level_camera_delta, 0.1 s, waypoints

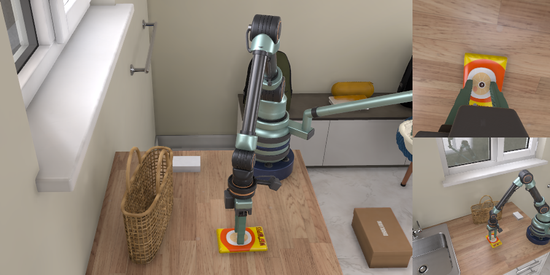R 88 848 871, 0 100 0, -8 0 100, 32. Camera 881, 0 54 84, 100 0 0

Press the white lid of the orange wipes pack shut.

R502494497516501496540
